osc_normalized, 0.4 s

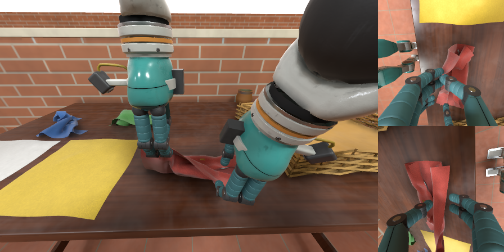R 369 -71 66, 37 13 -92, -93 15 -35, 30, tips 0 -24 145, 12 23 147, -12 23 147. L 380 48 114, 1 0 -100, 100 -7 1, 0, tips 0 5 145, 12 -3 147, -12 -1 147. Base. Head 0 29. Camera 199 0 260, 88 0 -48, 0 -100 0

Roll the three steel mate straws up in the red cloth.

[-0.024, 0.027, -0.023, 0.141, -0.337, -0.049, 0.51, 0.000, 0.000, 0.000, 0.000, 0.000, 0.000, 0.000, 0.009, 0.001, 0.000, 0.000, 0.000, 0.000, 0.000, 0.000, 1.00, 0.000, 0.000, 0.000, 0.000, 0.000, 0.000, 0.000, 0.000, 0.000, 0.000, 0.000, 0.000, 0.000, 0.000]
